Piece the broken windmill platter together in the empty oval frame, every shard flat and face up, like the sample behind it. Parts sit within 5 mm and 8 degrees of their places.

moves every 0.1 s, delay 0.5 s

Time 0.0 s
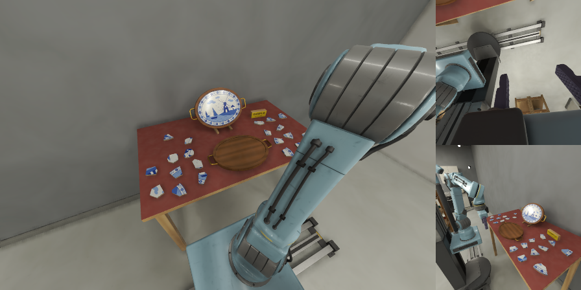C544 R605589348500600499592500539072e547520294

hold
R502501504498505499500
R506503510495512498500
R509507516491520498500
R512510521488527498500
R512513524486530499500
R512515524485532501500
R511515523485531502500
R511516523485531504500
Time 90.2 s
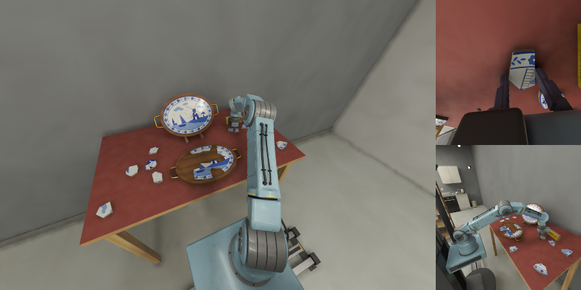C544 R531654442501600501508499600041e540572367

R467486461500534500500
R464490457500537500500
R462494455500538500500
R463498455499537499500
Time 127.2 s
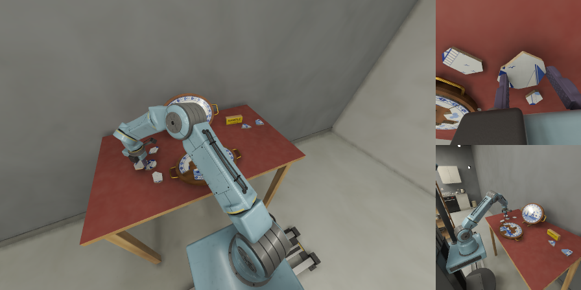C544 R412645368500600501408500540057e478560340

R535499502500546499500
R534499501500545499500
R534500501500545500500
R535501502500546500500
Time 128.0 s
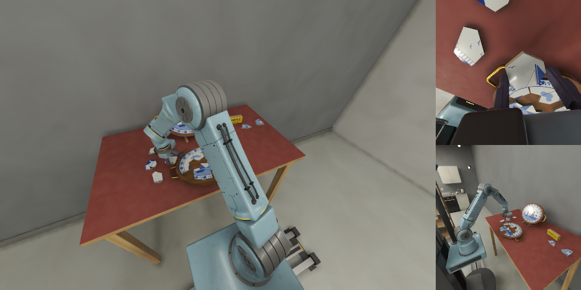C544 R443643368500600501524499597057e492541329

R520504501500527500500
R512503501500516499500
hold
R501500500500501500500
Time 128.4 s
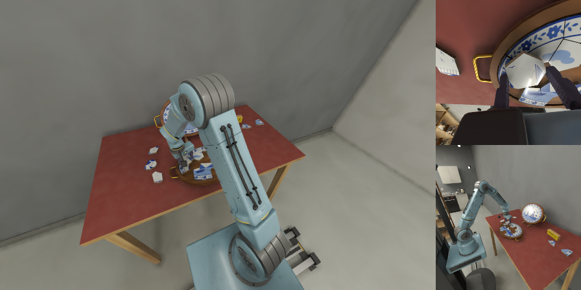C544 R458644369501600500581499559057e495537324

hold
hold
R500503499
R501505498500499500500
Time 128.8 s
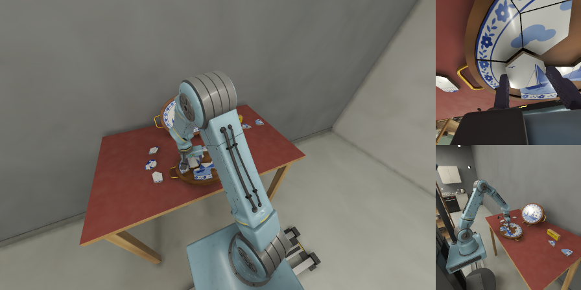C544 R466646369501600500596499527057e496535322

R501506499
R500506500
R499505500
hold
hold
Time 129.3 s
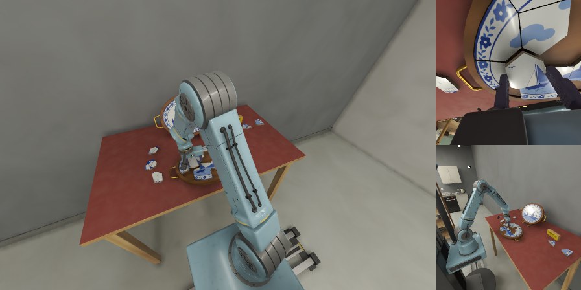C544 R466646369501600500596499527057e496535323

R500500500
hold
hold
R500500500500500500504
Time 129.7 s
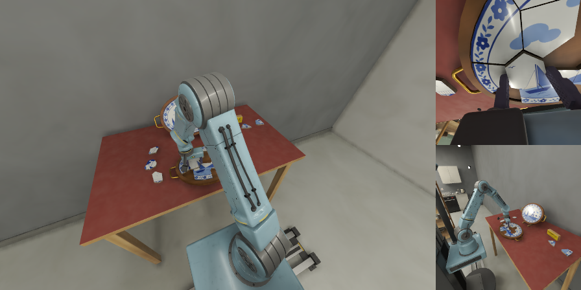C544 R466649368501600500596499527057e495536324

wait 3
R500498500
R499494500
R492490502500497500511
R481488507500492500500
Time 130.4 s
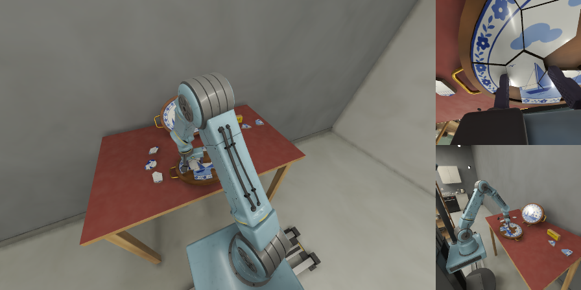C544 R466649368501600500596499528061e495536324

R467489513500486500500
R453492519500481500500
R444495522499478500500
R443499523499478500500
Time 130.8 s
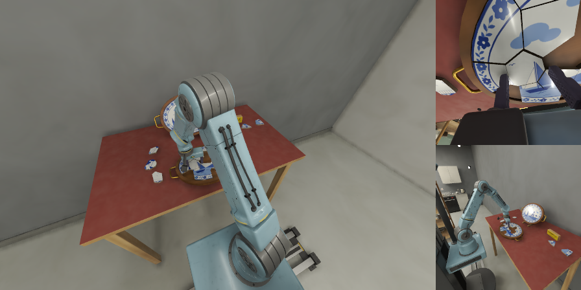C544 R466648368501600500596499528061e496536323

R443501523500478500500
R444503522501478501500
R447504521500479501500
R453505519500481500500
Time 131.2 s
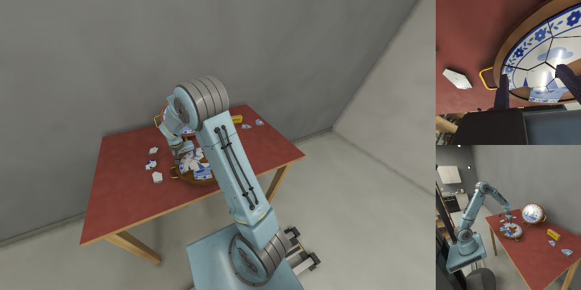C544 R452643374501600501589499546072e491540326

R457506517501483501500
R466506513501487501500
R476505511500490500500
R486503506500494500500
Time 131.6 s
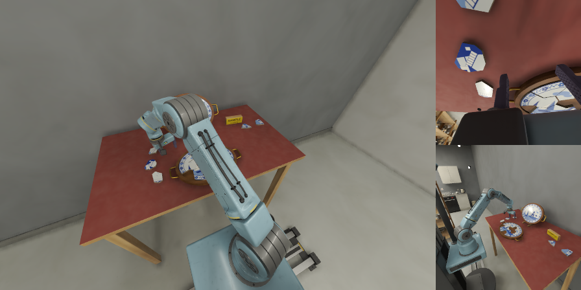C544 R427643384501600500568499573072e479554335

R495501502
hold
hold
R500508500
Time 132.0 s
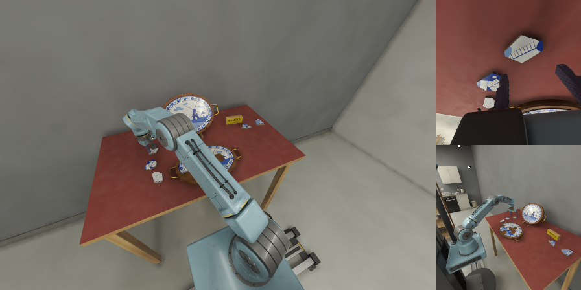C544 R409645392501600501548499588072e468572341

R500516500
R500518501
R500514501
R500510500
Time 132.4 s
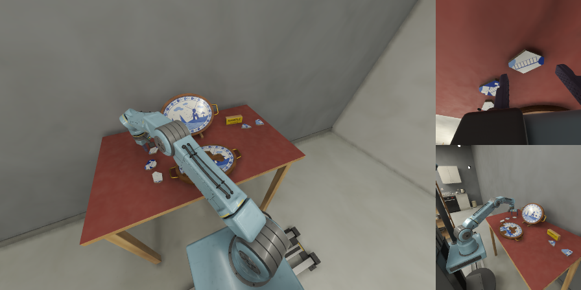C544 R405646393501600501543499590072e465578342

R500506500500501500491
hold
R500503500500500500500
hold
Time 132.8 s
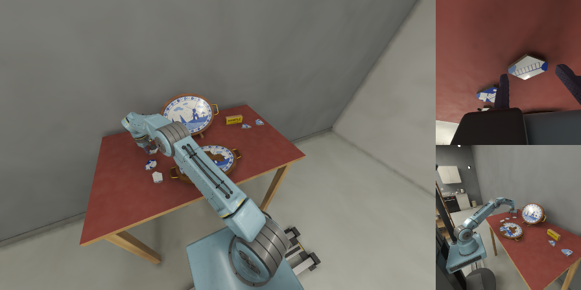C544 R405651394501600501543499590072e465580342

R500502499
R500497499
R502492498500501500500
R512487497500508500500
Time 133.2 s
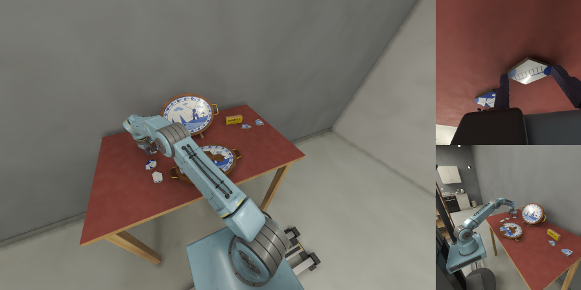C544 R405653394501600501544499590065e464581343

R525485495500516500500
R529488495500518500500
R517494497499511500500
R504499500
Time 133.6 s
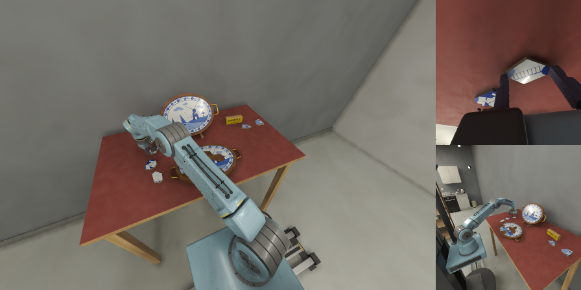C544 R405652394501600501544499590063e465580342

hold
hold
R499492496500496500509
R496487492500493500500
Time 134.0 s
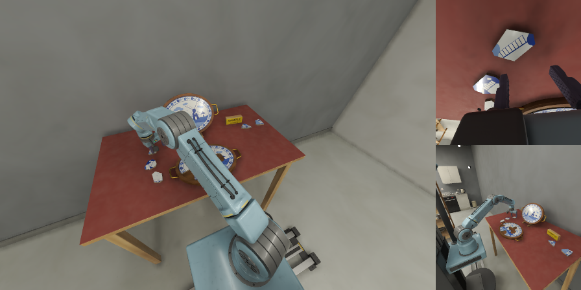C544 R415647392501600501562499579063e470568340

R485491496500490500500
R475501504500488500500
R477507508500489500500
R486506507501493500500
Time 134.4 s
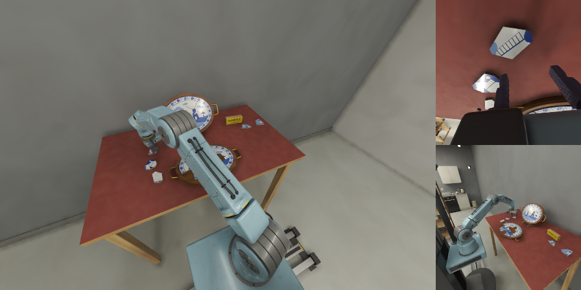C544 R415647391501600500562500579063e471568340

R493504505501496500500
hold
hold
hold
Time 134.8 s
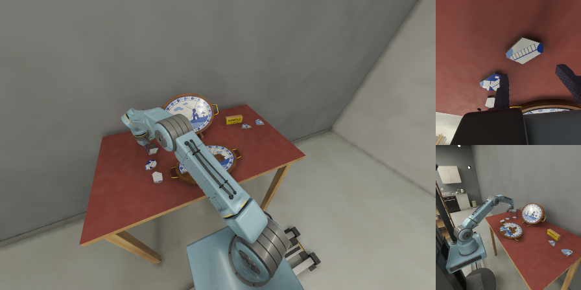C544 R408644391501600500548500588072e468571340

R500508500
R500516500
R500518501499500500500
R500513500
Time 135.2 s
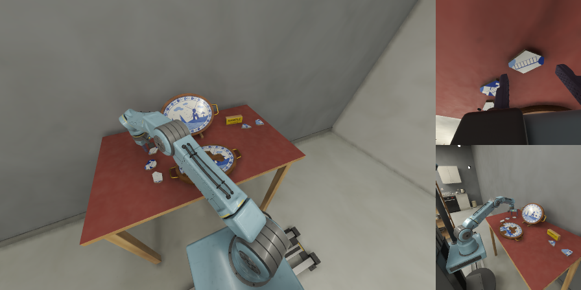C544 R405645393501600501544499590072e465577341

R500509500
R500506500500500500492
R500503500
hold
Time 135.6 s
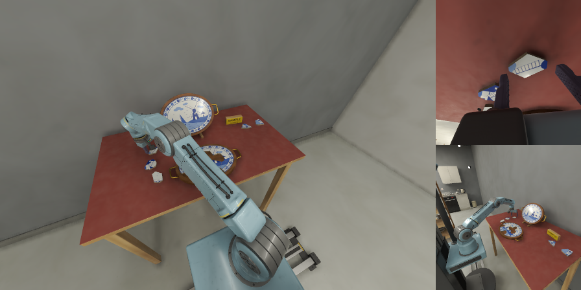C544 R405650393501600501544499590072e465578342

R500500500500500500497
R500499500
R500494500
R502488499500501500500
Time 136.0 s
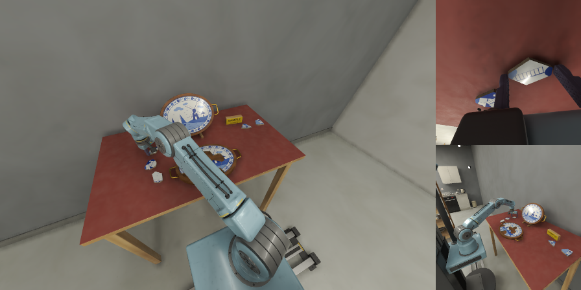C544 R405654393501600500544499590066e464580342

R512486497500508500500
R525486495500517500500
R540485495500525500500
R551486495500530500500
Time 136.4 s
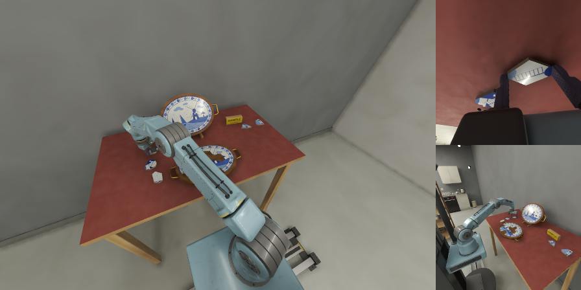C544 R405653393501600500544499590065e464580342

R557489497500533500500
R560492497500535499500
R561495499500535499500
R561497500500535499500
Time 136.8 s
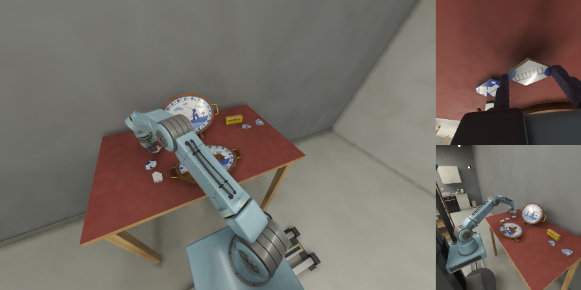C544 R413647391501600500559500581065e468572341

R560499502499534499500
R560501503499534500500
R558503505500533500500
R553504506500531499500
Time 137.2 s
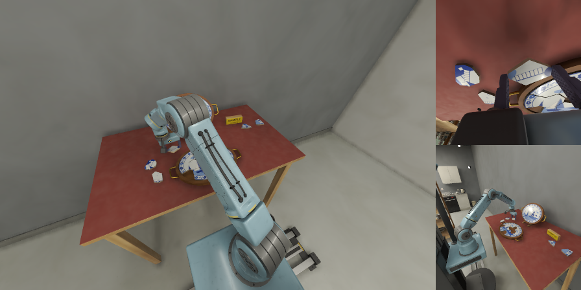C544 R438643389501600500591499541065e481553336

R540505506500524499500
R528505506500516500500
R515504504500509500500
hold
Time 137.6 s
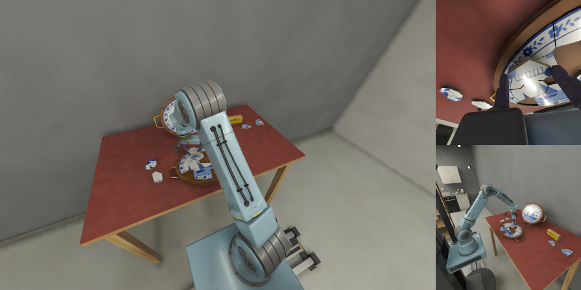C544 R465643390500600500599500489065e492543332

hold
hold
R500502499500499499500
R500505498
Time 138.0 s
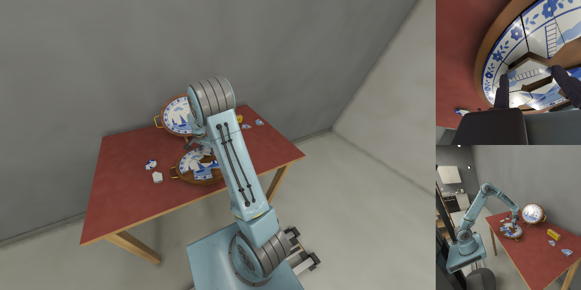C544 R481645392500600500591500457065e498541333

R500506499
R500506500
R499505501
R499503502
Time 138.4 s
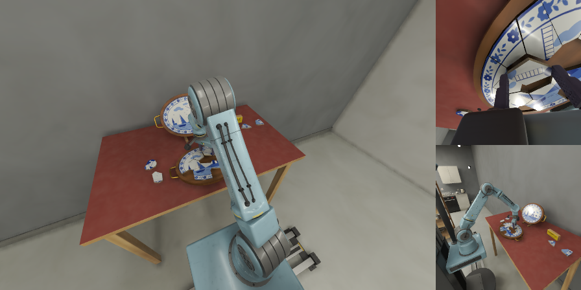C544 R481646392501600500590499457065e498541333

hold
hold
hold
R500500500500500500505
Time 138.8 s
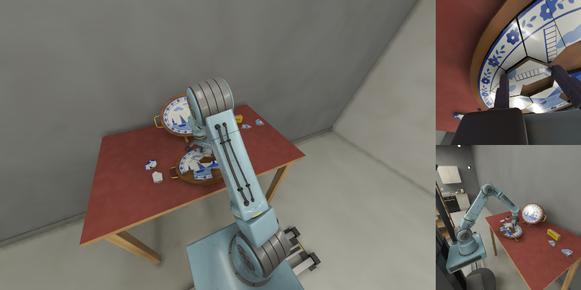C544 R481648392501600500590499457065e497542334

hold
hold
hold
R499498500
R499493500
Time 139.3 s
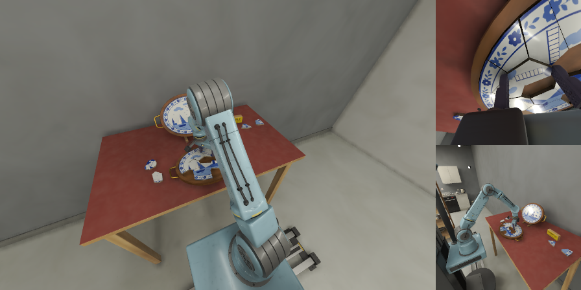C544 R481649392501600500590499457065e497543335

R493490499500499500493
R481489496500497500500
R465490491500495500500
R452492488500494500500
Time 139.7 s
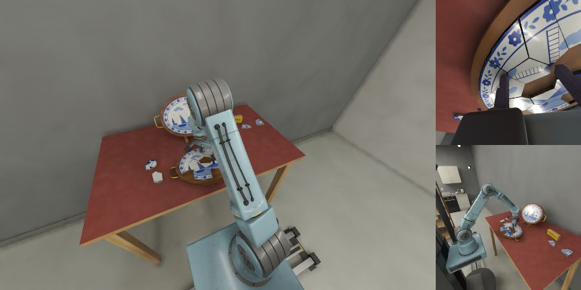C544 R481649392501600500590499457070e497543335

R444495486500493500500
R442497485500493500500
R444499485500493500500
R442501485500493500500
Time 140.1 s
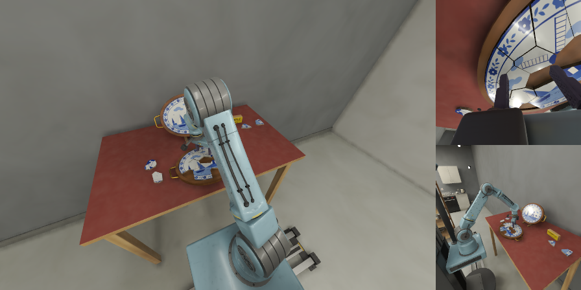C544 R475644391501600500592499460063e496542332

R442503486500493501500
R443503486500493501500
R445504486500493500500
R446506486500493500500
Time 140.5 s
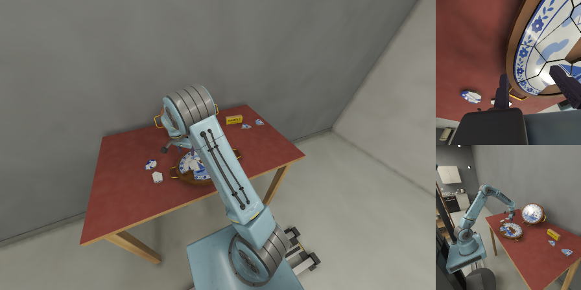C544 R451642385502600500595498470063e486544328

R456506489500494501500
R467505492500496501500
R481502495500498500500
R492501498
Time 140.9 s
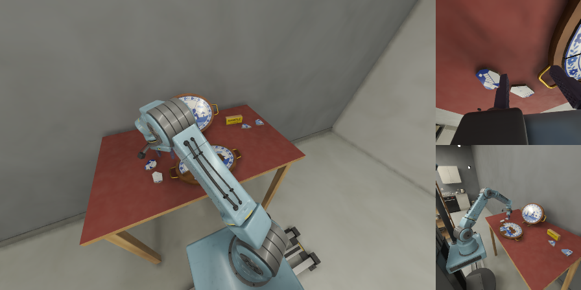C544 R425643379501600500598499480063e473552326

hold
hold
hold
R501508500
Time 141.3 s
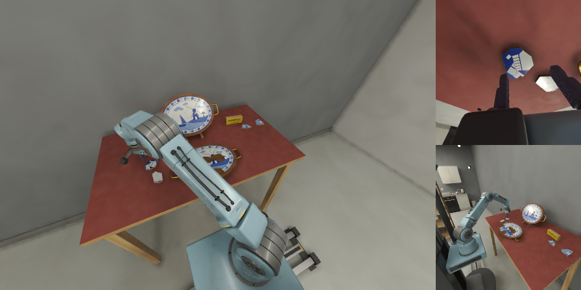C544 R407645375501600500599499488063e463562325

R501516501500500501500
R501518501
R501514500
R500509500
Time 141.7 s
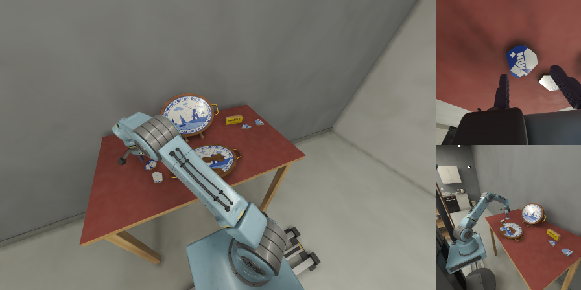C544 R406646375501600500599499488063e462563325

R500506500500500500489
R500503500
hold
hold
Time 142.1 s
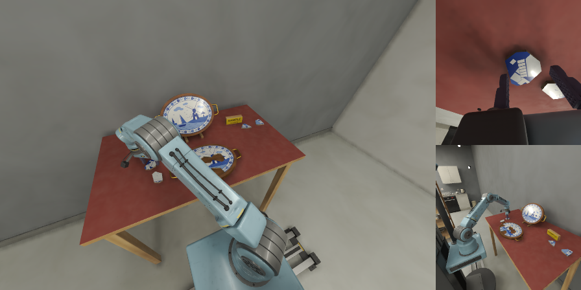C544 R407652375501600500599499488063e461565326

R500499500
R500494500
R502488500500499500500
R514486500500493500500
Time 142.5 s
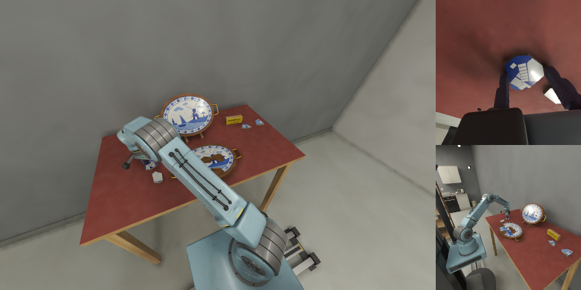C544 R407654375501600500599499488054e460566326

R528485501500487500500
R544485502500481500500
R556487501500476500500
R562490501500473500500
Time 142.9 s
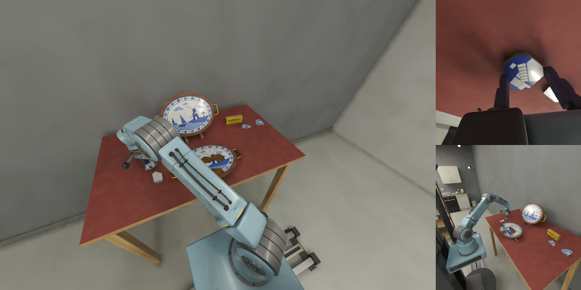C544 R407652375501600500599499488054e461566326

R565492501500472500500
R564495502500473500500
R563496502500474499500
R564498501500474499500
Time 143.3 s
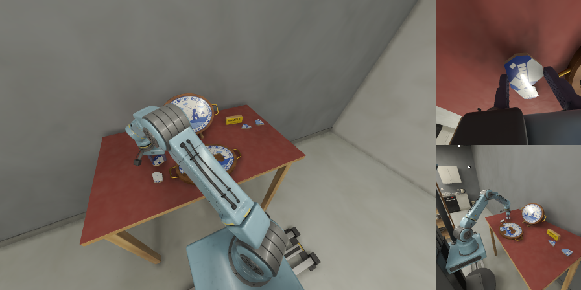C544 R422646375501600500599499511054e470555326

R565499501500473500500
R563500502500473500500
R564502502500473500500
R560503501500475500500
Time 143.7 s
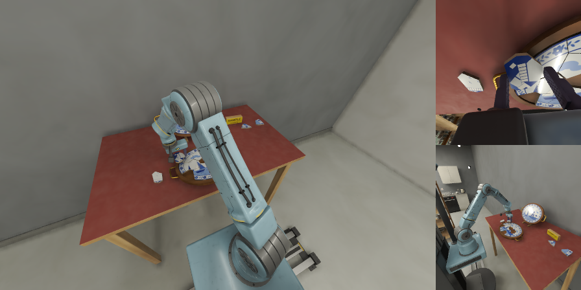C544 R450643376500600500586500551054e489542328

R555504501501476499500
R543505501501481499500
R529505501500488500500
R514503501499494500500
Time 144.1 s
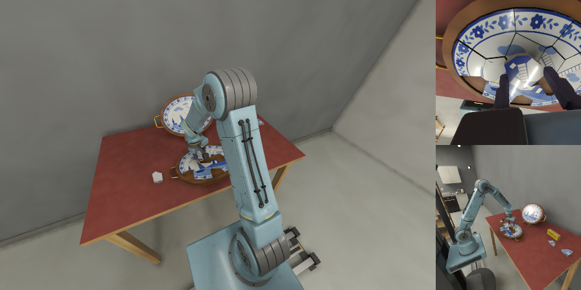C544 R479643376500600500558500581054e507534328

hold
hold
hold
hold
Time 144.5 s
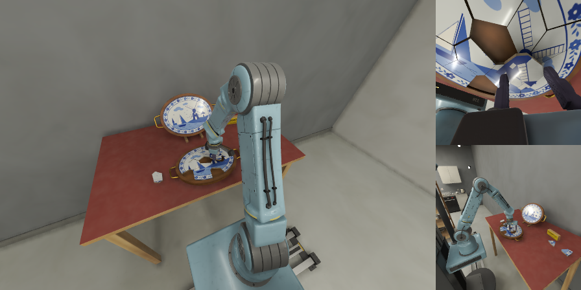C544 R500645376501600500530499596054e521532328

R500502500
R500505501
R500507501
R500506500501500500500
R500504499
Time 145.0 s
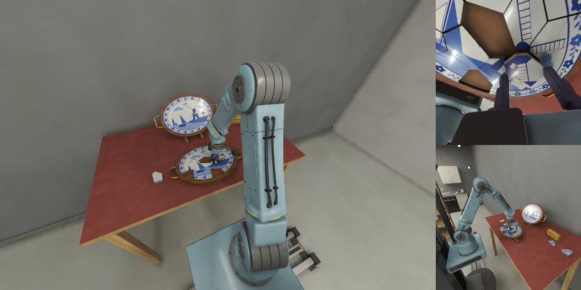C544 R502646376501600500526500596054e524532329

R500502500
hold
R500500500
hold
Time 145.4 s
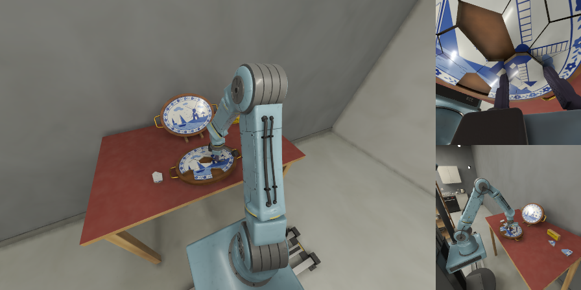C544 R502648376501600500526500596054e523533330

hold
R500500500500500500504
hold
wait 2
R500498499
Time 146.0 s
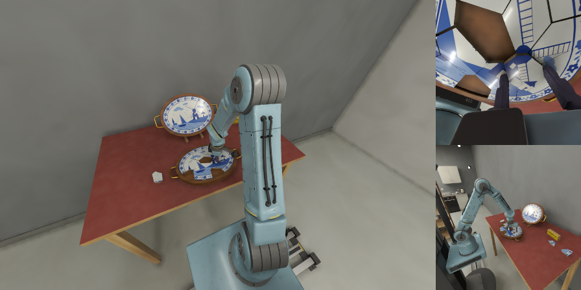C544 R502649376501600500526499596054e523533331

R500494499
R499489505500502500505
R497485515500506500500
R495485529500510500500
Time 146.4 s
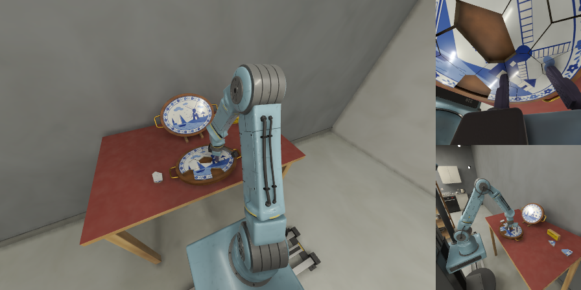C544 R502649376501600500526499596058e523533331

R493488543500513500500
R492492552500515500500
R492496554500516500500
R492498554500516500500
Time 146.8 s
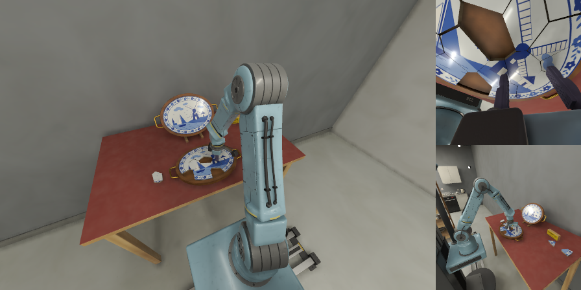C544 R502646377501600501527499596060e523532330

R492500551500515500500
R493501544500513500500
R495501532500509500500
R498501518501505500500
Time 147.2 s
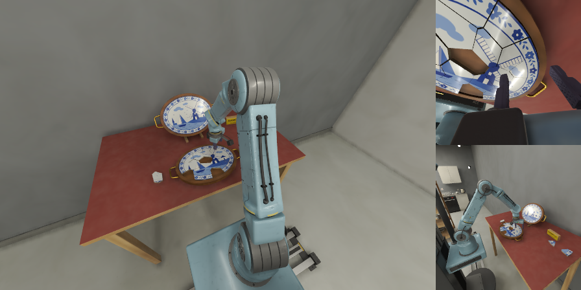C544 R500641394501600500545499589063e521537336

R499500508
R499500502500501500500
R500500500
hold
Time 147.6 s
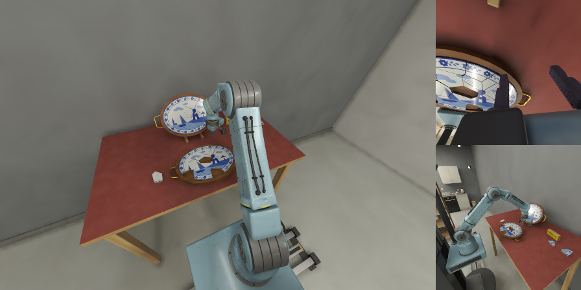C544 R496640416501600500564500577063e517549349

B500497500
B499488500
B499475500
B501463500
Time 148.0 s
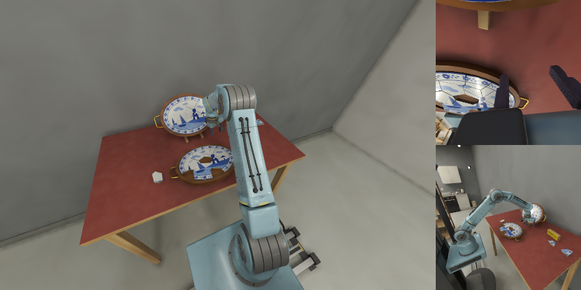C544 R496640421501600500568499573063e516552352

B501453500
B499446500
B499441501
B500439501
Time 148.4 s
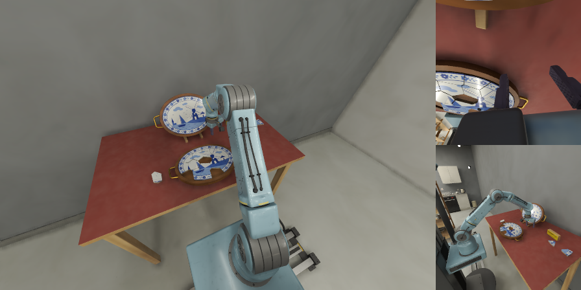C544 R496640421501600500568499573063e516552352

B500441500
B500446500
B500454500
B500464500
